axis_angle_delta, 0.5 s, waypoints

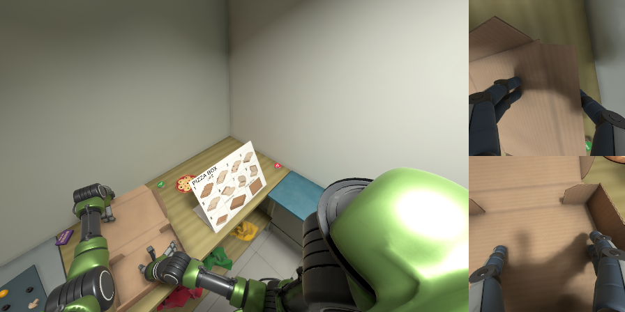R 508 86 880, 70 0 -71, 5 -100 5, 126, tips 0 -75 146, 12 74 147, -12 73 147. L 796 212 956, 9 13 -99, 98 -18 7, 80, tips 0 49 145, 12 -48 147, -12 -48 146. Base. Head -33 41. Camera 101 -46 1699, 63 -41 -66, -54 -84 0

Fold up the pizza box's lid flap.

right position: -0.1 -0.2 -1.7; rotation: -0.16 0.99 0.03 1.3; gripper: 11.6; thumb: 0.0 1.1 0.4; index: 0.0 0.0 0.0; middle: 0.0 -2.9 0.5
left position: -3.0 -0.1 1.8; rotation: -0.14 -0.98 -0.13 30.3; gripper: 7.0; thumb: 0.0 -0.1 0.0; index: 0.0 0.0 0.0; middle: 0.0 0.0 0.0
base: 0.0 0.0 0.0
